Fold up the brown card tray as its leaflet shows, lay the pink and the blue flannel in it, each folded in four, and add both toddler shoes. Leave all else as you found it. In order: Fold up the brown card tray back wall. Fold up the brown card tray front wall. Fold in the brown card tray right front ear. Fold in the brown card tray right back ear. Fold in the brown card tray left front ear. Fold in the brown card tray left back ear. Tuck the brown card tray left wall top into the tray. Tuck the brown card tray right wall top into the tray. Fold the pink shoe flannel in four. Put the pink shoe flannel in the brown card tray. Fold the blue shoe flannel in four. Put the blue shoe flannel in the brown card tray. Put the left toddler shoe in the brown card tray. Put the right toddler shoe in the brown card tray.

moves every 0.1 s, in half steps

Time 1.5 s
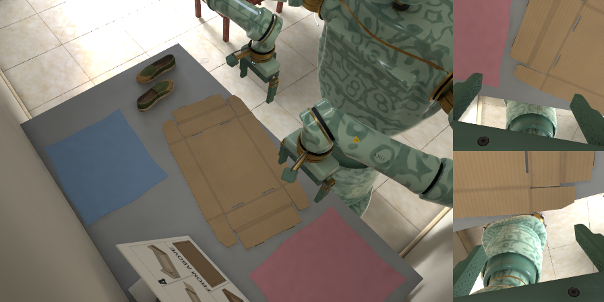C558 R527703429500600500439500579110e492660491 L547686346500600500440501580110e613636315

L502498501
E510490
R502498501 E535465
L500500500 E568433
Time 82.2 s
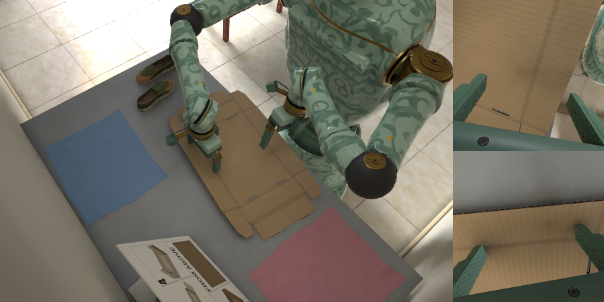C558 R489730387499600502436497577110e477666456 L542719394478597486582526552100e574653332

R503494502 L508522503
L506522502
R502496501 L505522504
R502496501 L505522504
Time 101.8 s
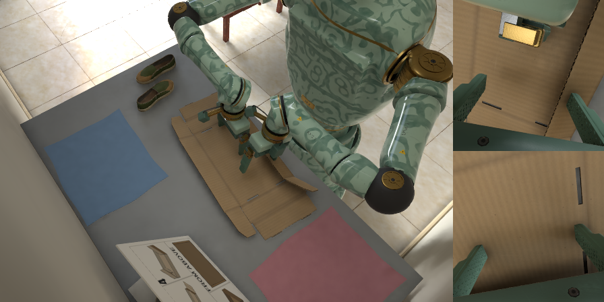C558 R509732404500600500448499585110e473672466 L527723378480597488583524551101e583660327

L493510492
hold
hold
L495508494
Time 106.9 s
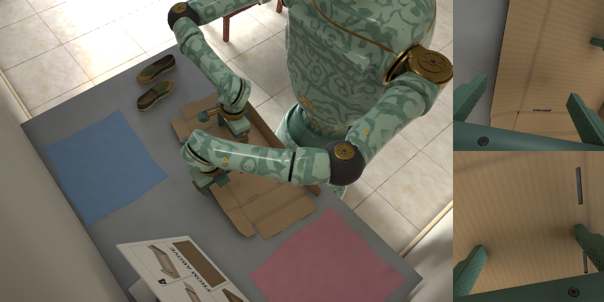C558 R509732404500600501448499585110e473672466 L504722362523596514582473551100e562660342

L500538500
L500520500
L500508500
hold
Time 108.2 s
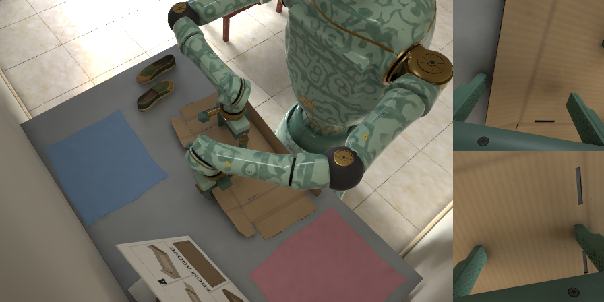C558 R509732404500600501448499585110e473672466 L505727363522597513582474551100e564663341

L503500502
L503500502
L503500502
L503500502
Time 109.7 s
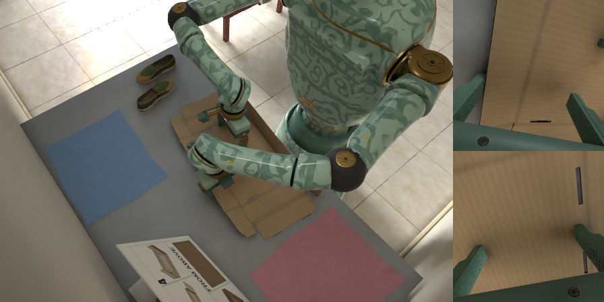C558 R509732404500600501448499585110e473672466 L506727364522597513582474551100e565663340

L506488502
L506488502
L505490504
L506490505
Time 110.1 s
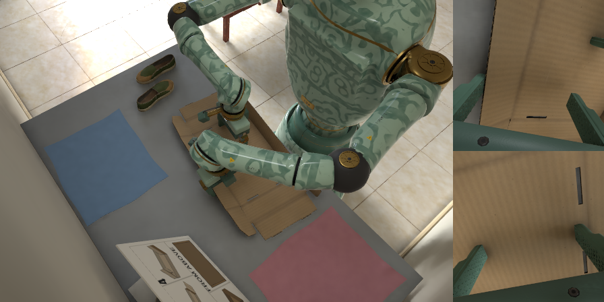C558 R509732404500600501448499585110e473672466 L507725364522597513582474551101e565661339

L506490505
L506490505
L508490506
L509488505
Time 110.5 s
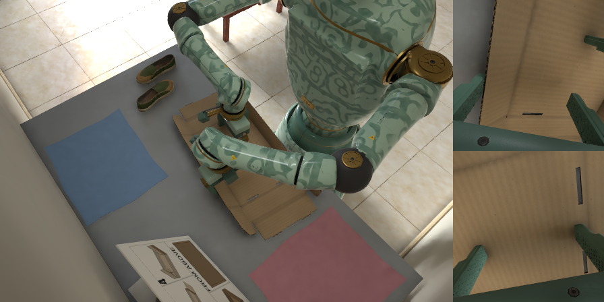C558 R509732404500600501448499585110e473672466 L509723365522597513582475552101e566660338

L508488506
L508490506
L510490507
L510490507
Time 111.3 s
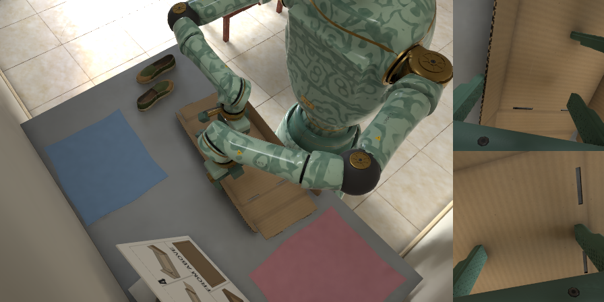C558 R510732404500600501447499585110e473672466 L512720367522597513582475552101e569658336

hold
L502498504
hold
hold
L507498508503502500500
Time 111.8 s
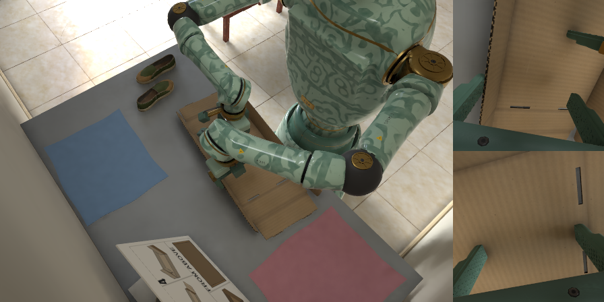C558 R510732404500600501447499585110e473672466 L513719368522597513582475552101e569657336

L513498513
L518498516
L518500516
L518500516
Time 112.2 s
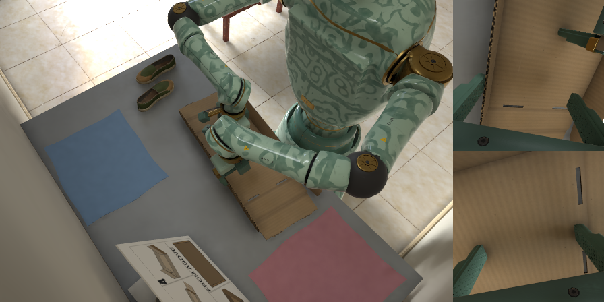C558 R510732404500600501447499585110e473672466 L516718369521597513582475551102e571657334

L518502516
L519506515
L519508515
L519510515
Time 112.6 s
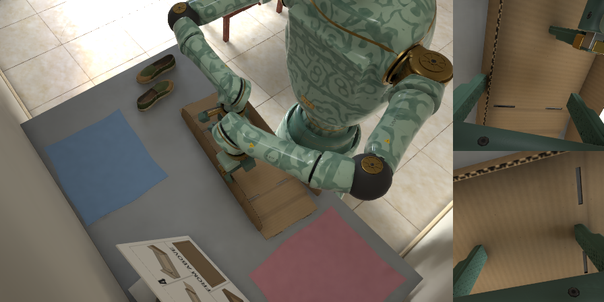C558 R510732404500600501447499585110e473672466 L520719372521597512582476551101e573656333

L518514516
L516516515
L514516511
L513516510
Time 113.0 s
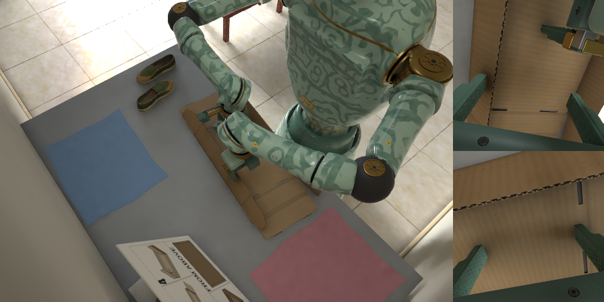C558 R510732404500600501447499585110e473672466 L522721374521597513582475551100e574658332

L511516509
L510518507
L508518506
L508518506
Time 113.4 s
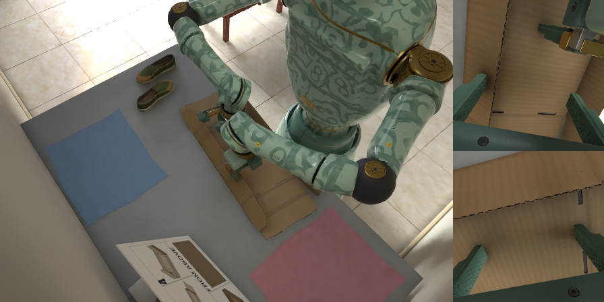C558 R510732404500600501447499585110e473672466 L523722374520597512583476551100e575659332

L506518505
L506518505
hold
hold
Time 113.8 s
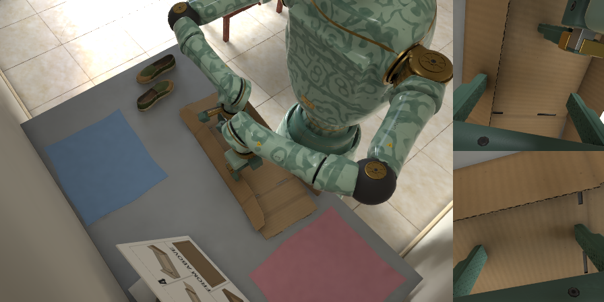C558 R510732404500600501447499585110e473672466 L524722375520597512583477551100e575659331

hold
hold
hold
hold
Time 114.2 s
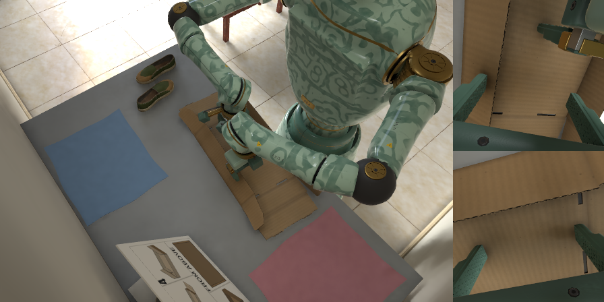C558 R510732404500600500447499585110e473672466 L524723375520597512583477551100e575659331

hold
hold
L505514504
L506516505
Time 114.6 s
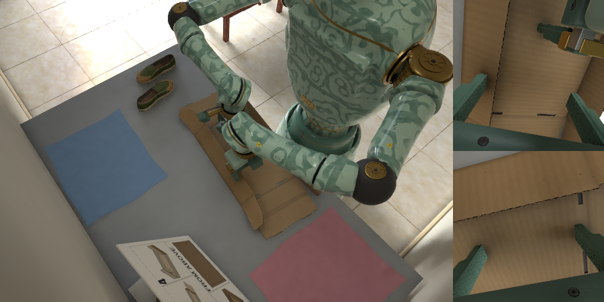C558 R510732404500600501447499585110e473672466 L524723375520597512583477551100e575659331

hold
L506514505
L505512504
hold
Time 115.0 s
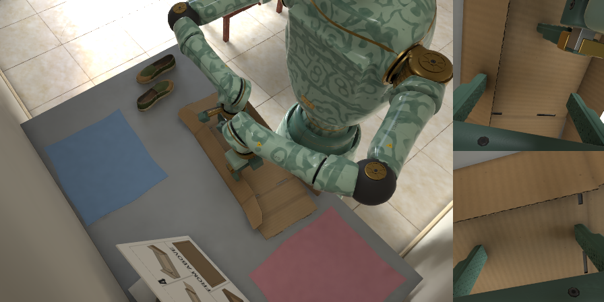C558 R510732404500600501447499585110e473672466 L524723375520597512583477551100e576659331

hold
hold
hold
hold
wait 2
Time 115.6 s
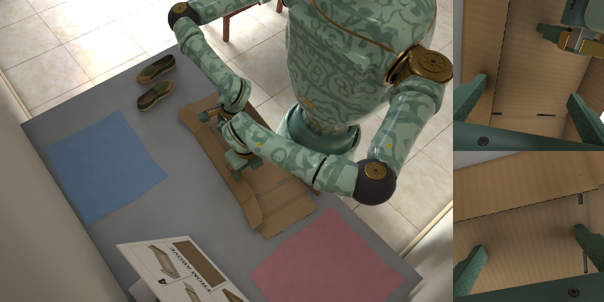C558 R510732404500600501447499585110e473672466 L524723375520597512583476551100e576659331

hold
hold
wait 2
L505514504
hold
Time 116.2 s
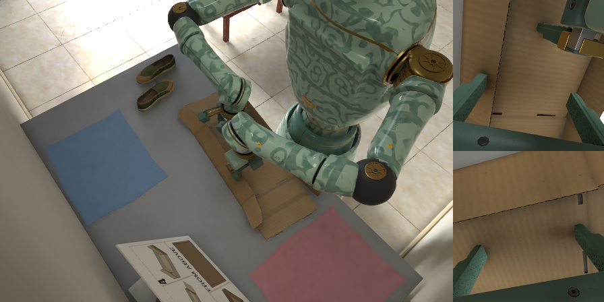C558 R510732404500600501447499585110e473672466 L524723375520597512583476551100e576659331

L505512504
hold
hold
hold
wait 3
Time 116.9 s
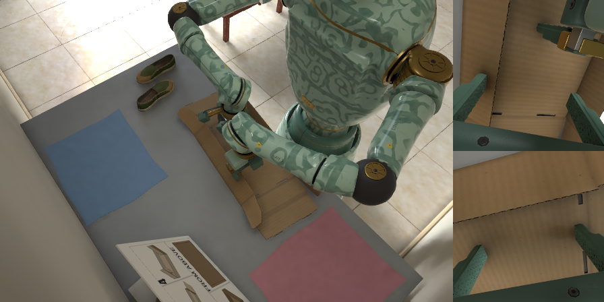C558 R510732404500600501447499585110e473672466 L524723375520597512583476551100e576659331

hold
L500506503
L494500501
L491494498
L488490496
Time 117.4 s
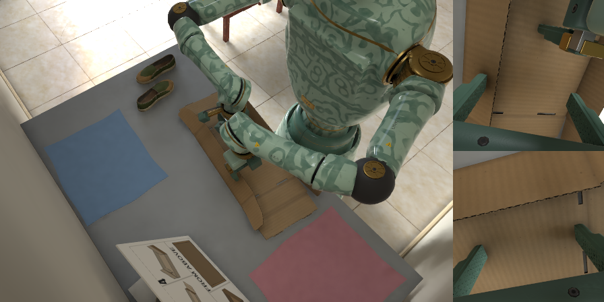C558 R510732404500600501447499585110e473672466 L523722374521597513582475551100e575658332

L486488492
L483488489
L479492489
L477494487
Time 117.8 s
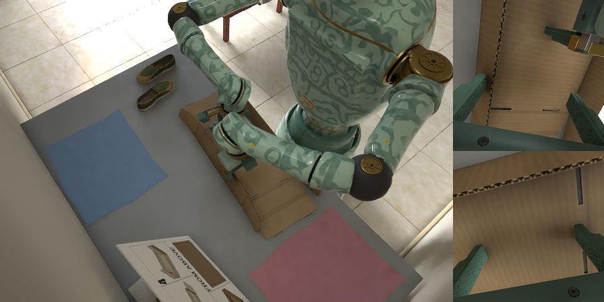C558 R510732404500600501447499585110e473672466 L520719372522597513582474551100e573657333

L477498487
L478500486
L480504487
L481504488
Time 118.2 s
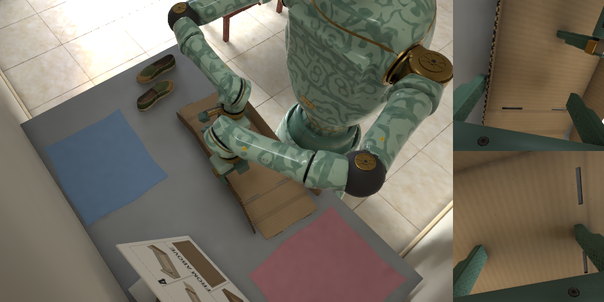C558 R510732404500600501447499585110e473672466 L515719370522596514582474551100e570657335

L484490488499500502500
L485474486499500504500
L494466485497500508500
L503470482495500506500
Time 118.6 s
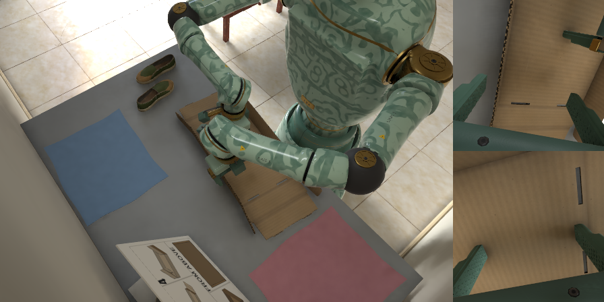C558 R510732404500600501447499585110e473672466 L512714367520597513583477551100e570655335

L506482489
L501494496499500502500
hold
hold
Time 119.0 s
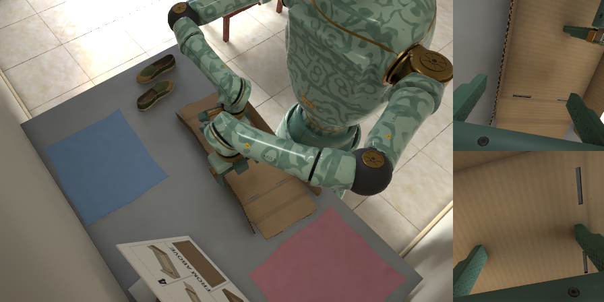C558 R510732404500600501447499585110e473672466 L513712366518598511583479551100e572653334

L499502484499500502460
L501504466496500505460
L501504446494500508460
L500504434494500511460
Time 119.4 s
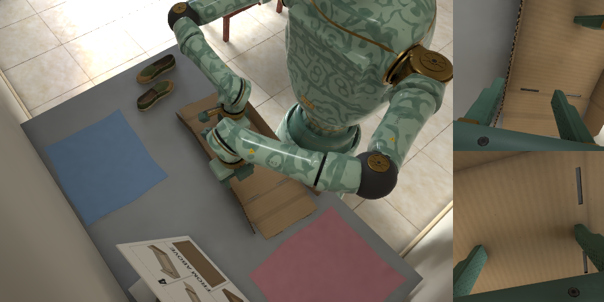C558 R510732404500600501447499585110e473672466 L513712359514599509584483551053e575654332

L500506427493500512460
L502508426491500511476
L500506427491500511500
L499504429491500511500
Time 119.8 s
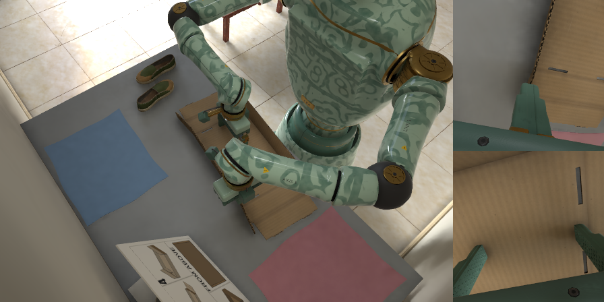C558 R510732404500600501447500585110e473672466 L513713344506600504585493552000e582656328

L499504442493500510500
L498504456495500506500
L498502476
L499500492499500502500
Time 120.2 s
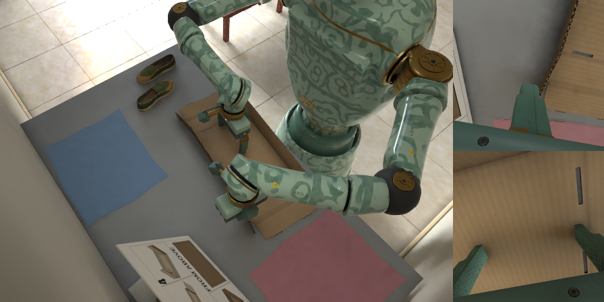C558 R510732404500600501447499585110e473672466 L513714334501600501585499552000e585657326

hold
hold
L501528498
L503556500
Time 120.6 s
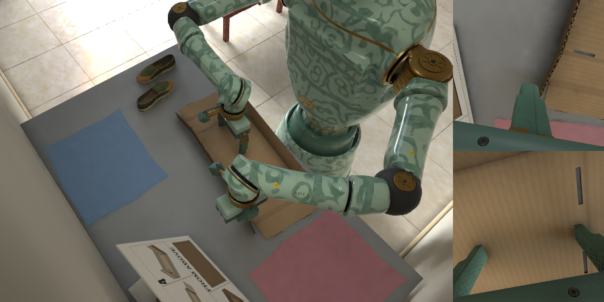C558 R510732404500600501447499585110e473672466 L513716334500600500585500552000e586659326

L506564499
L507552500
L514536501
L523524503
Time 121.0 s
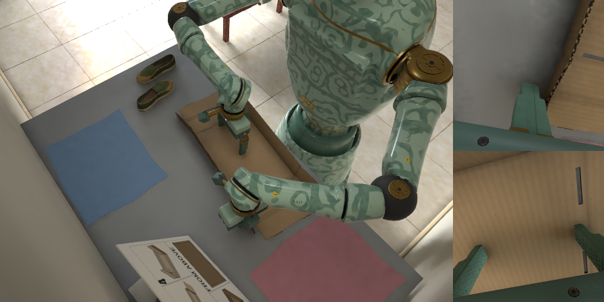C558 R510732404500600501447499585110e473672466 L515727334500600500585499552000e587665326

L529512505
L534504508
L534506511
L533508516
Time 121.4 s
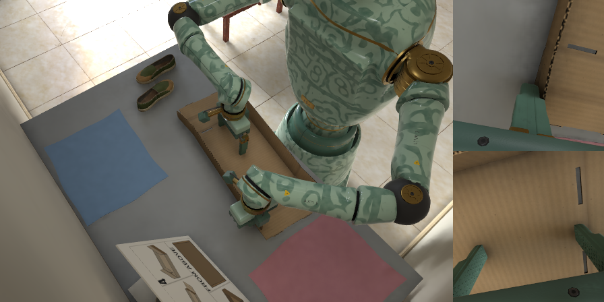C558 R510732404500600501447500585110e473672466 L522727336500600500585500552000e594665323

L530508520
L527506523
L524504528
L522504537
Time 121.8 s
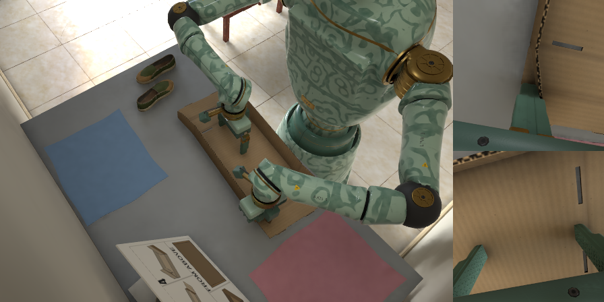C558 R510732404500600501446499584110e473672466 L527727340499600500585501552000e598665322

R497522500 L517506541
L509506537
L504506538
L500506540
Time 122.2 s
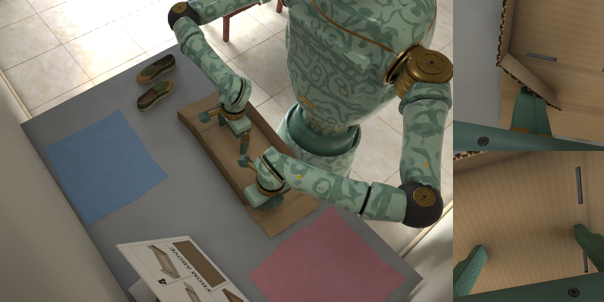C558 R510732404500600501446499584110e473672466 L530727348500600500585500552000e598664322

L495506539
L491506538
L486506537
L482504534
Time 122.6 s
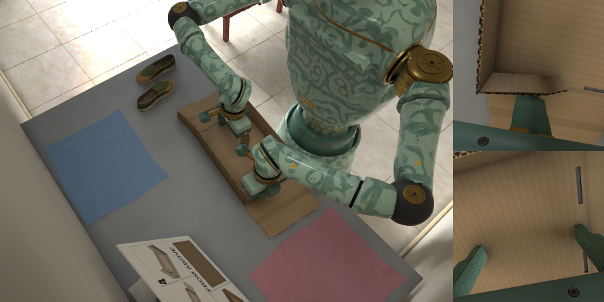C558 R510732404500600501446499584110e473672466 L528728356500600500585500552000e593665323

L478500529
L475500523
L471502521
L468502518
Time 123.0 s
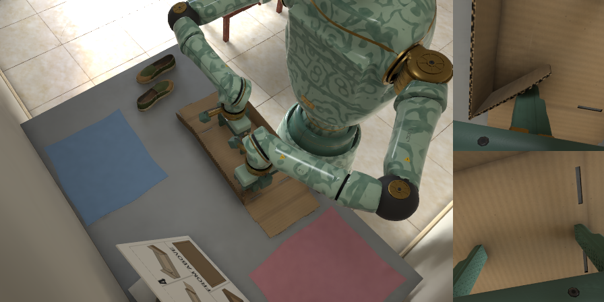C558 R510732404500600501446499584110e473672466 L524728362500600500585500552000e587665326

L465500513
L466500509
L478500506
hold
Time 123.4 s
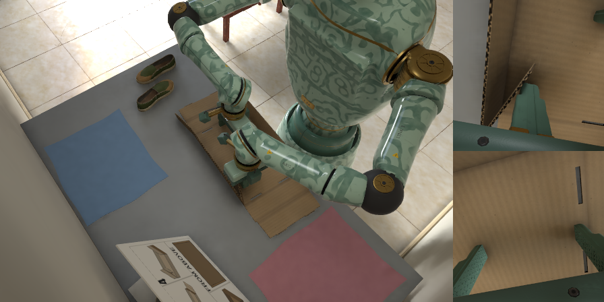C558 R510732404501600501446499584110e473672466 L518728364501600500586499552000e581665329

hold
hold
hold
hold
L498502496
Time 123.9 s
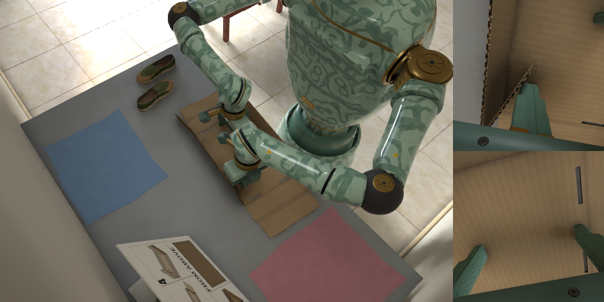C558 R510732404500600501446499584110e473672466 L518728364500600500585500552000e581665329

hold
hold
hold
hold
L513502500
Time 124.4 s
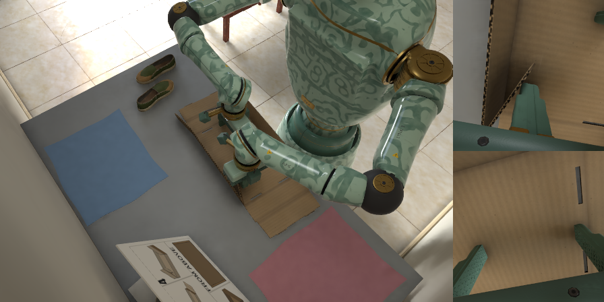C558 R510732404500600501446499584110e473672466 L517728364500600500585500552000e581665329

L530500500
L538500494
L538498484
L537498475
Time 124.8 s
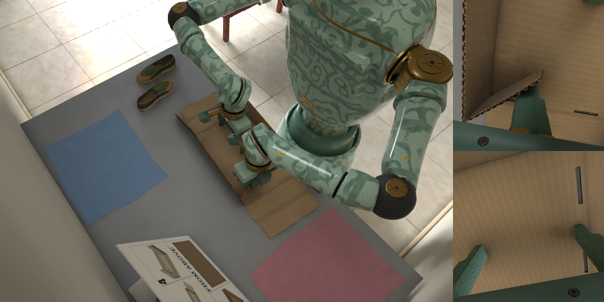C558 R510732404500600501446499584110e473672466 L525728363500600500585500552000e588664326

L534496468
L528494461
L520488457
L513474460
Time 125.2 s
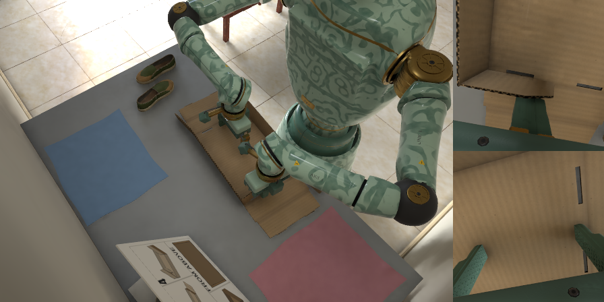C558 R510732404501600501446499584110e473672466 L531726355500600500585500552000e596663322

L507464465
L505472476500492500500
L509482489500484500500
L513486493501474498500
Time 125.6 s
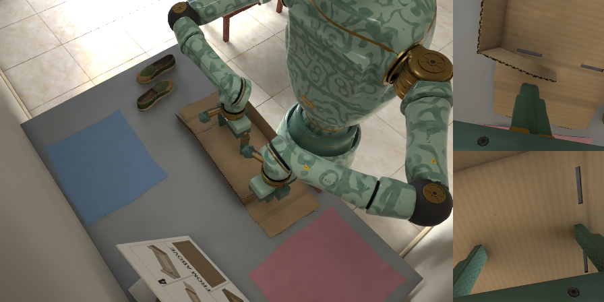C558 R510732404500600501446499584110e473672466 L533720350500600500582500557000e600659321

L516482492501468498500
L520480493498464499500
L521482496498464499500
L523490503494464498500
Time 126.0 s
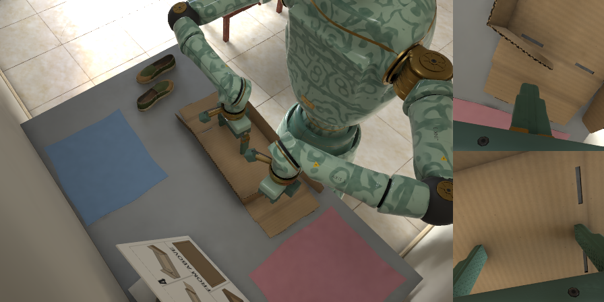C558 R510732404500600501446499584110e473672466 L537716349500600500566500575000e604655320

L527496511490466497500
L529498515488466496500
L529500515490466497500
L529500515490466497500
